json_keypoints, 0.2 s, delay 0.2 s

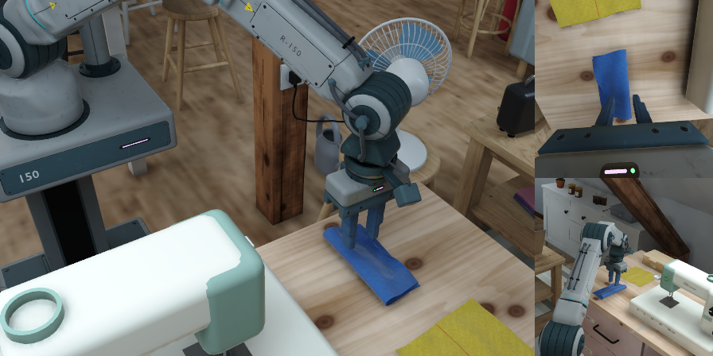R 618 326 832, 0 1 -100, -3 -100 -1, 32. Camera 1074 -101 1428, -67 39 -62, 51 86 -1
{"arm": {"points": [617.9, 325.0, 951.6, 618.8, 351.7, 831.8, 617.2, 300.0, 831.4]}}

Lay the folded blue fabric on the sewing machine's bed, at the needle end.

{"arm": {"points": [618.0, 325.1, 951.5, 618.8, 353.1, 831.7, 617.0, 298.4, 831.4]}}
